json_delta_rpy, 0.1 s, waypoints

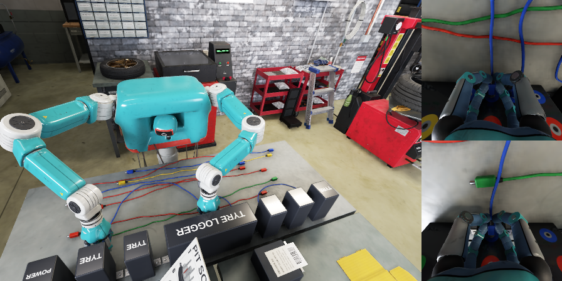R 538 -313 858, 21 0 -98, 69 71 15, 12, tips 0 -11 120, 9 0 119, 0 15 122, -16 0 122. L 540 64 859, 13 0 -99, -72 68 -10, 12, tips 0 11 120, 8 0 119, 0 -14 122, -16 0 122. Base. Camera 972 -126 1591, -74 30 -60, 34 94 6

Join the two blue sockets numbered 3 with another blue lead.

{"right": {"position": {"x": 6.7, "y": -0.1, "z": -0.5}, "grip": 0.00, "thumb": {"thumb_x": 0.0, "thumb_y": 8.8, "thumb_z": -4.9}, "index": {"index_x": -12.6, "index_y": 0.0, "index_z": -7.6}, "middle": {"middle_x": 0.0, "middle_y": -20.0, "middle_z": -11.3}, "ring": {"ring_x": 20.6, "ring_y": 0.0, "ring_z": -11.4}}, "left": {"position": {"x": 5.7, "y": 1.0, "z": 0.6}, "rotation": {"roll": 0.0, "pitch": -0.2, "yaw": -0.4}, "grip": 0.00, "thumb": {"thumb_x": 0.0, "thumb_y": -9.0, "thumb_z": -5.0}, "index": {"index_x": -11.0, "index_y": 0.0, "index_z": -6.8}, "middle": {"middle_x": 0.0, "middle_y": 19.9, "middle_z": -11.2}, "ring": {"ring_x": 19.0, "ring_y": 0.0, "ring_z": -10.8}}}
